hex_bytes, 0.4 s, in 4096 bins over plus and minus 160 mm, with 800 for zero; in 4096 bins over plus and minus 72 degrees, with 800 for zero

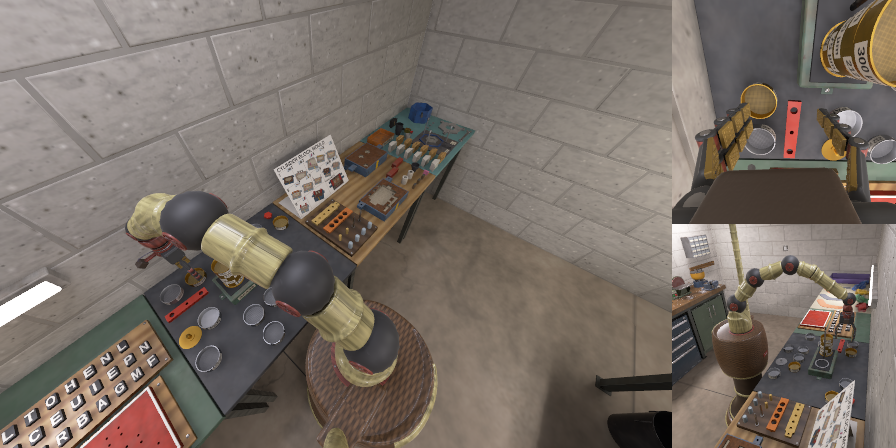R -574 817 408, 1 100 -1, 81 -1 -59, 96. Base. Camera 960, 0 79 62, 100 -1 0

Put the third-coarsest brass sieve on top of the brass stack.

79B629AB38028037E346B800800800
